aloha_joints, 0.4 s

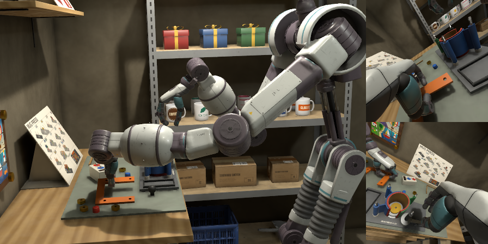R joints 28 16 -14 132 1 -110 31, 570 -190 219, 1 -1 -100, 97 -25 1, 24, tips 21 36 153, 34 80 155, 9 80 155. L joints 61 14 -37 50 84 -73 -78, 816 32 43, 3 -22 -98, -5 97 -22, 13, tips 24 -34 134, 27 -80 135, 9 -55 79. Torso joints 546. Base. Camera 656 1652 623, -7 -97 -22, -100 8 -3
[1.069, 0.239, -0.649, 0.867, 1.457, -1.278, -1.360, 0.11, 0.024, -0.034, 0.134, 0.027, -0.080, 0.135, 0.009, -0.055, 0.079, 0.485, 0.282, -0.246, 2.296, 0.019, -1.921, 0.537, 0.20, 0.021, 0.036, 0.153, 0.034, 0.080, 0.155, 0.009, 0.080, 0.155, 0.546, 0.000, 0.000, 0.000]

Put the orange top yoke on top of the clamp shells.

[0.965, 0.323, -0.636, 1.085, 1.449, -1.280, -1.259, 0.00, 0.026, -0.049, 0.128, 0.028, -0.067, 0.129, 0.009, -0.055, 0.079, 0.484, 0.282, -0.246, 2.296, 0.018, -1.921, 0.537, 0.20, 0.021, 0.035, 0.154, 0.034, 0.080, 0.155, 0.009, 0.080, 0.155, 0.546, 0.000, 0.000, 0.000]
